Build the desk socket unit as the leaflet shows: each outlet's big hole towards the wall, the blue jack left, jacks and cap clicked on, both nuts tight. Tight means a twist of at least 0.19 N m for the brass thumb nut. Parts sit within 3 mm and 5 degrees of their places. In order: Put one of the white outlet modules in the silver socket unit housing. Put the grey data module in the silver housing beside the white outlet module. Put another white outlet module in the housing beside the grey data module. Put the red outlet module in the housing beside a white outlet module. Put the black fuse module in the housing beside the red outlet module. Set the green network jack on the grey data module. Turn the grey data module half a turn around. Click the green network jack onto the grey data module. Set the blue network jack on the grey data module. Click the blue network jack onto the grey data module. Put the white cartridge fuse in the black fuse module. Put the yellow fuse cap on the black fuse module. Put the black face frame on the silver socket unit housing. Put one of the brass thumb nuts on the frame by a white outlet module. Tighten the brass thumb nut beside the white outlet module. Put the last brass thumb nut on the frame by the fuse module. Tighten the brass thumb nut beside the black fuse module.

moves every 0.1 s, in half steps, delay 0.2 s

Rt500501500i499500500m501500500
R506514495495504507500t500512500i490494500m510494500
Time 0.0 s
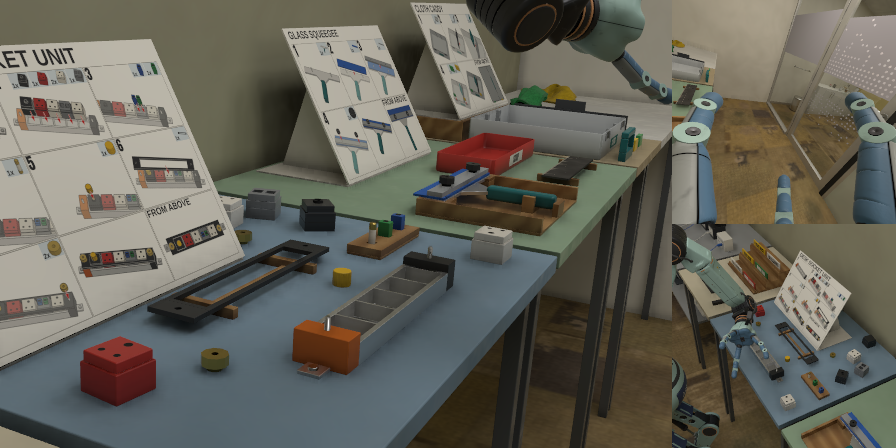C516 R594509510579508560559517421142t500418647i571541647m429541647e583435435

R512534486487510515500
R519560477477518525500t500510499i491495499m509495499
R525584468469526537500t500507499i491495499m509495499
R519594462467530547500t500506500i490495500m510495500
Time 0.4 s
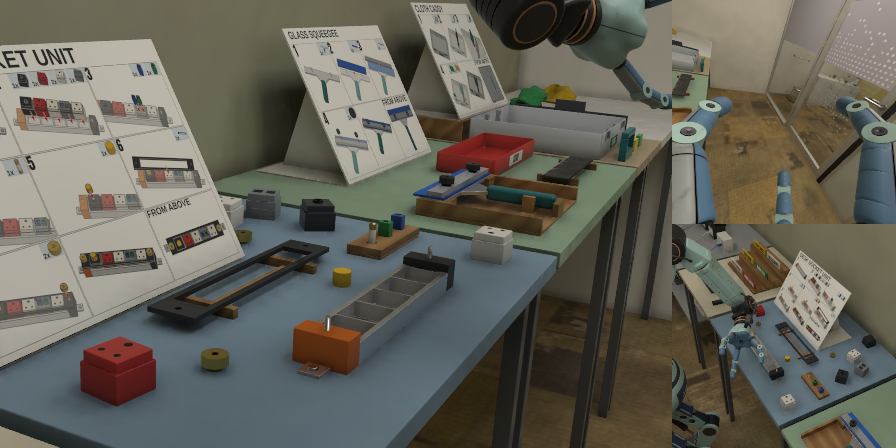C516 R596515508581518555553516417125t500429647i561535647m439535647e583435435

R507598459466532555500t500505500i490494500m510494500
R487600459471532562500t500506500i489494500m511494500
R464594467479534568500t500507500i490494500m510494500
R443580484488534575500t500508500i490494500m510494500
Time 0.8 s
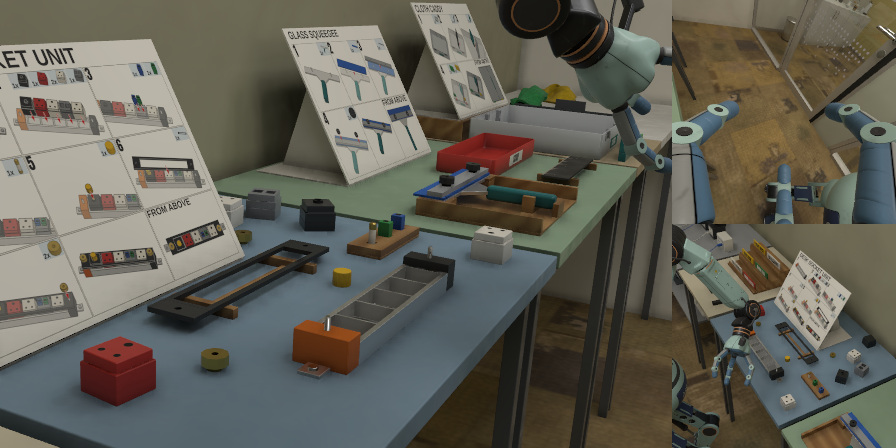C516 R598540497574563523524507403099t500438646i548528647m452528647e586435436

R425564506498536579500t500509500i490494500m510494500
R416540532511536579500t500509500i490494500m510494500
R417518559522536577500t500509500i490494500m510494500
R431496581529538570500t500511500i490494500m510494500
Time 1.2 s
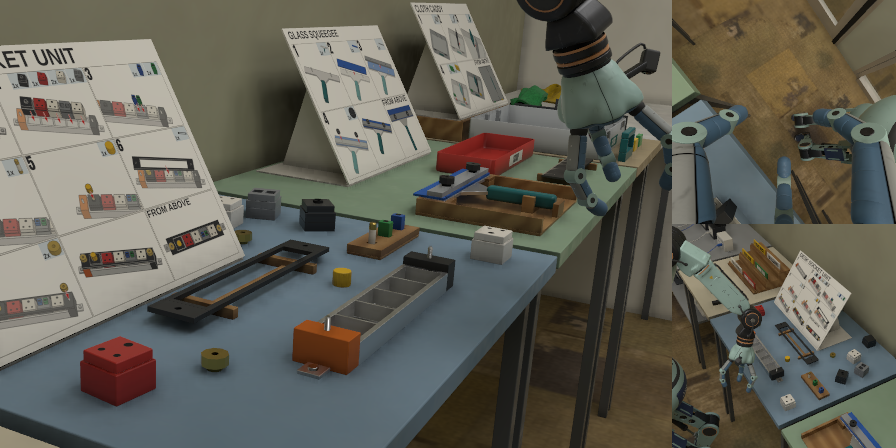C516 R581555497532595507492510401073t500449646i536521647m464521647e588435437

R449480593533538558500t500512500i489494500m511494500
R450494592515532538500t500512500i490494500m510494500
R440526578484522513500t500512500i495497500m505497500
R440548553468512497500t500512500i496498500m504498500
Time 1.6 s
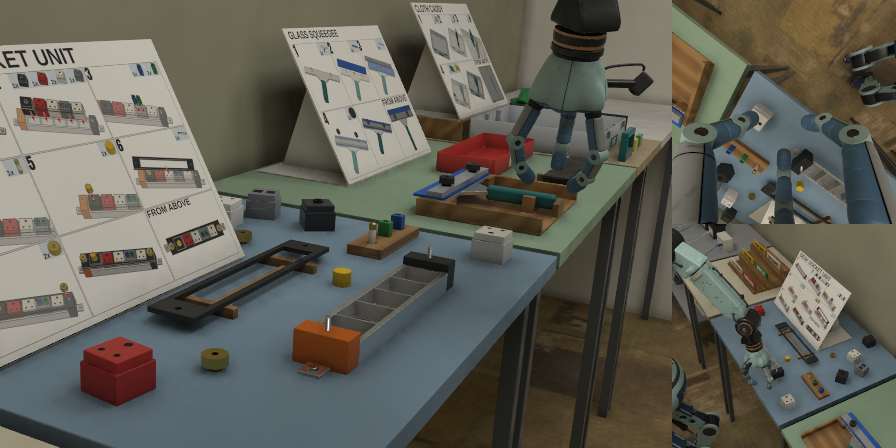C516 R568554514497598522462519409048t500461647i525514647m475515647e591434437

R456552530470504491500t500501500i497499499m503499499
R479536509482500495500t500507497i487492494m513492494
Rt500505500i499500500m501499500
R500502500t500509498i492495497m508495497
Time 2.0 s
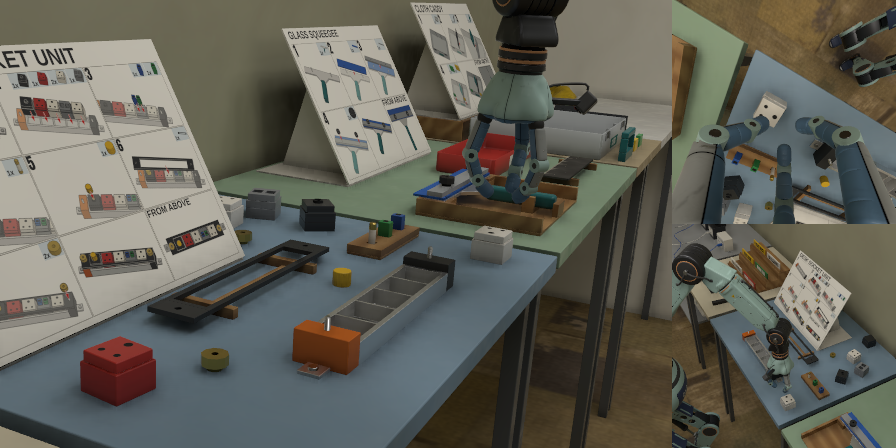C516 R557564524500600500455500411029t500472646i517510645m483510645e581447459

R500500500500500500500t500515494i485491491m515491491
Rt500499501i505503502m495503502
Rt500492503i508504504m492505504
Rt500476505i512507506m488508506
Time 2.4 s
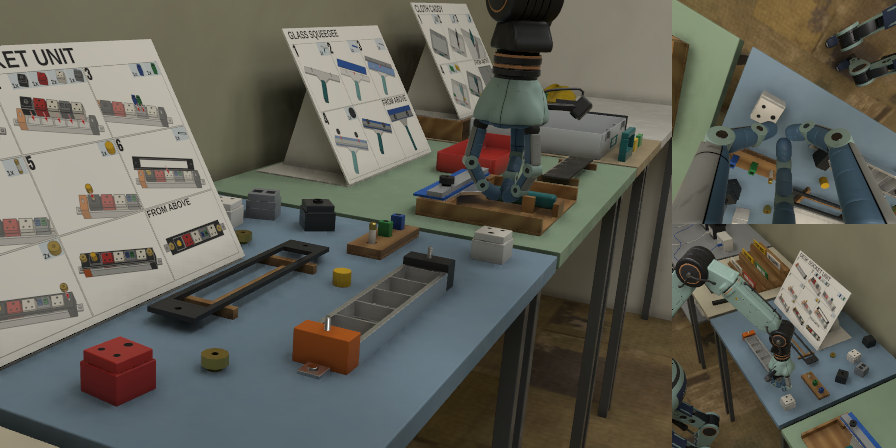C516 R556564524500600500455500411006t500485643i508504641m492504641e581448459

Rt500476503
Rt500477501i503502501m497502501
Rt500481499
hold
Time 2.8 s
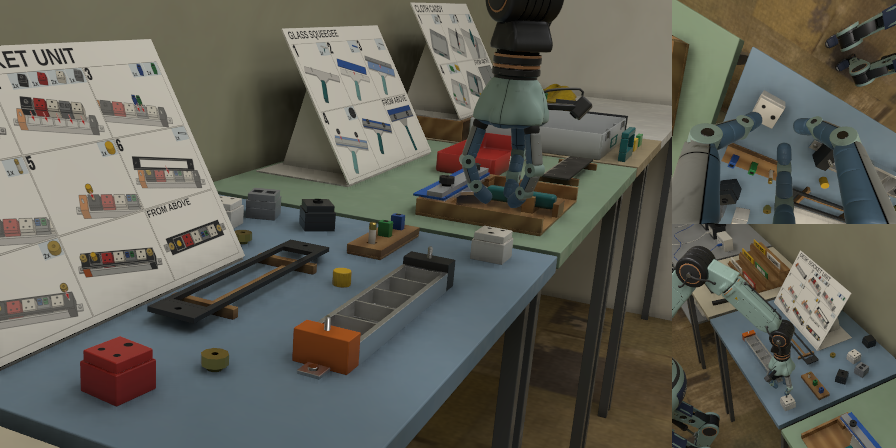C516 R556564523500600500455500411043t500456648i519511647m481511647e581448459

hold
hold
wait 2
R493522507
R486542512
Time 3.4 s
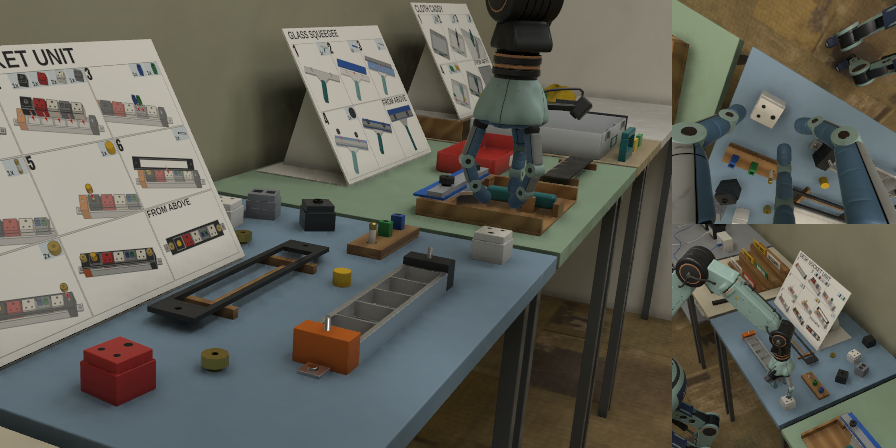C516 R556564523500600500455500411051t500444647i520511647m480512647e581448459

R488550514500502500500
R490546510
R494540505
R497532500
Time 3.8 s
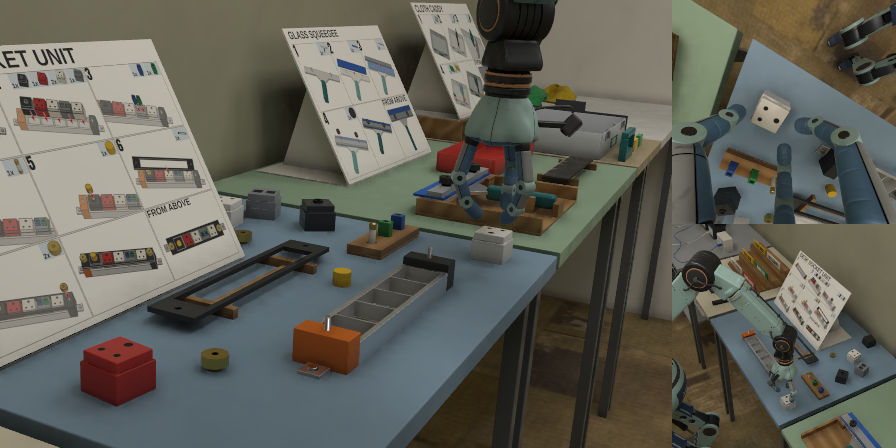C516 R554572526500600500455500411051t500444647i520511647m480512647e579452464

R500518500
hold
hold
hold
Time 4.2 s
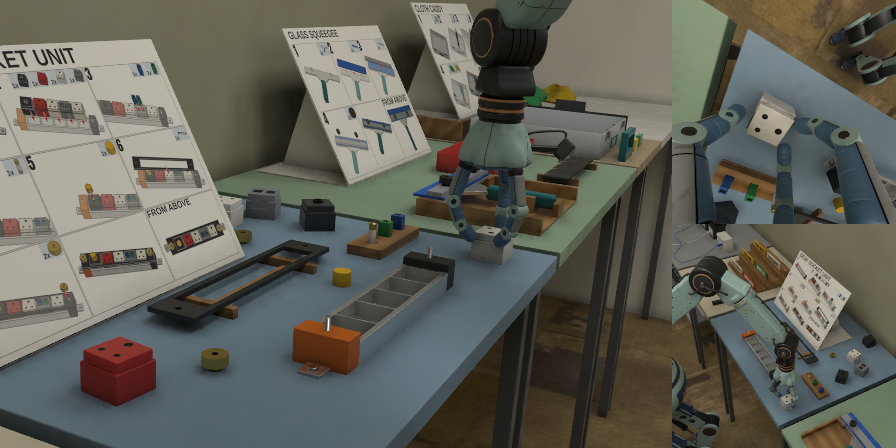C516 R554578526500600500454500411051t500444647i520511647m480512647e577456468

Rt500511500i492496500m508495500
hold
hold
hold
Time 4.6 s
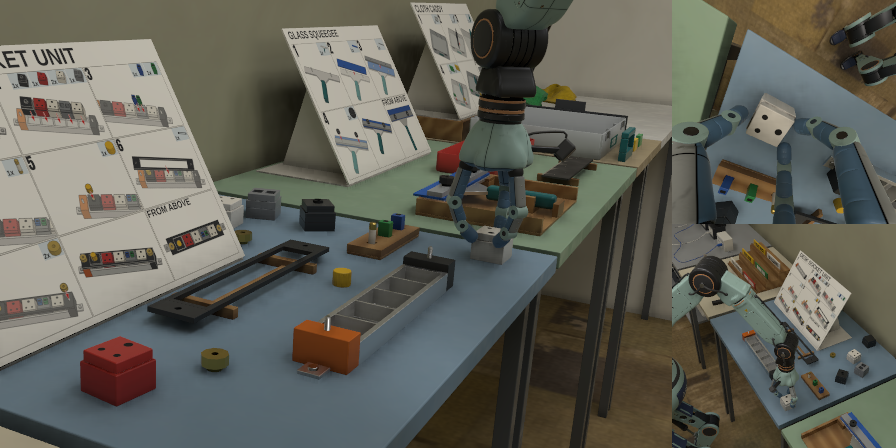C516 R554578526500600500454500411042t500450647i516510647m484510647e577455468

Rt500504499i497497499m503497499
Rt500505499i497496499m504496498
Rt500507499i496495498m505496498
Rt500508499m505495497
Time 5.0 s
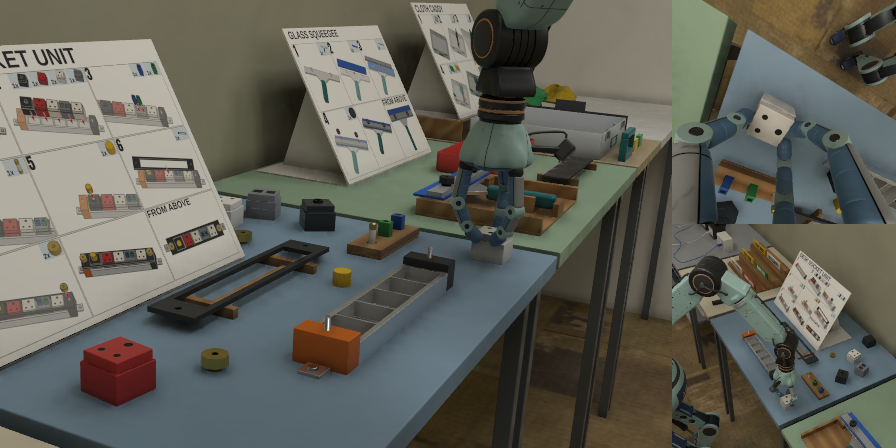C516 R554578526500600500454500411034t500454647i512508647m488508647e577455468

Rt500509499i497495497
Rt500510499m503494497
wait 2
R497484498502502501500
R495464494505508503500
R483444478518526513500
